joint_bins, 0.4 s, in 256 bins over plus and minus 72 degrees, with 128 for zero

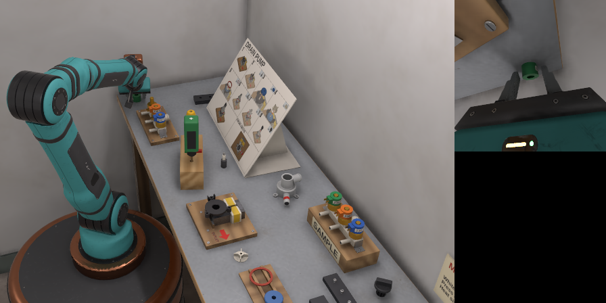R joints -26 -25 141 27 31 -42, 425 237 23, 41 46 -79, -75 66 0, 46. Camera -685 -1194 1112, 60 53 -60, 67 -74 2

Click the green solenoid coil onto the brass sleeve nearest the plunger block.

128 128 128 128 128 128 0
